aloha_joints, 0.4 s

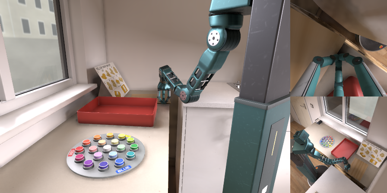R joints 7 26 94 -19 -85 -154, 557 -96 840, -1 0 -100, -79 61 1, 0, tips 0 -6 151, 6 4 152, -6 4 152. Torso joints 627. Base. Camera -394 735 1239, 79 -55 -27, -58 -82 -1
[0.125, 0.460, 1.632, -0.333, -1.481, -2.686, 0.00, 0.000, -0.006, 0.151, 0.006, 0.004, 0.152, -0.006, 0.004, 0.152, 0.627, 0.000, 0.000, 0.000]

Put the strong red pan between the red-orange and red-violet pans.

[0.123, 0.590, 1.391, -0.331, -1.359, -2.656, 0.00, 0.000, -0.001, 0.147, -0.003, -0.002, 0.145, 0.003, -0.002, 0.145, 0.626, 0.000, 0.000, 0.000]
